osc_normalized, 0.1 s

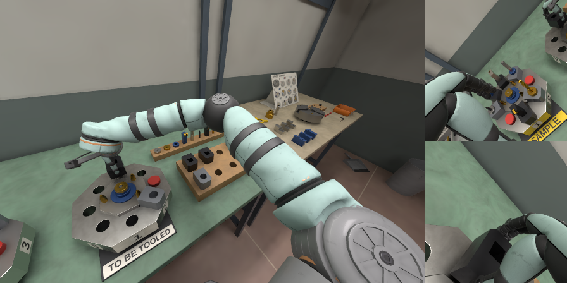R 600 3 973, -1 0 -100, 100 2 -1, 60, tips 13 3 105, 20 75 105, 6 75 105. L 271 330 1201, 0 0 -100, -100 0 0, 81, tips 13 10 103, 18 -89 104, 3 -90 105. Base. Head -36 31. Camera 142 -51 1368, 61 -50 -61, -58 -81 8

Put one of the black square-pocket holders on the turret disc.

[0.000, -0.001, -0.047, 0.000, 0.000, 0.000, -0.12, 0.000, 0.000, 0.000, 0.000, 0.000, 0.000, 0.000, 0.000, 0.000, 0.000, 0.000, 0.000, 0.000, 0.000, 0.000, -1.00, 0.000, 0.000, 0.000, 0.000, 0.000, 0.000, 0.000, 0.000, 0.000, 0.000, 0.000, 0.000, 0.000, 0.000]
